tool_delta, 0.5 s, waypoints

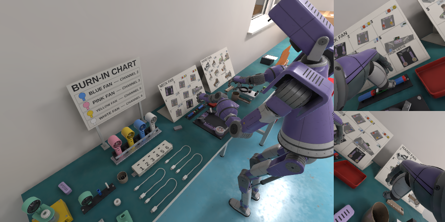R 493 781 1180, -24 91 33, -69 -40 60, 28, tips 15 25 125, 24 68 125, 6 68 125, -10 40 67. L 237 837 1057, -14 94 31, 69 32 -65, 28, tips 15 -25 124, 23 -68 126, 6 -68 125, -10 -40 66. Base. Camera 899, -3 65 76, 100 5 0

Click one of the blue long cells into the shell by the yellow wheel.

R500500500500500500499t500500500i500500500m500499500r500500500 L500500528465487501501t500500500i500500500m500500500r500500500 B500500500
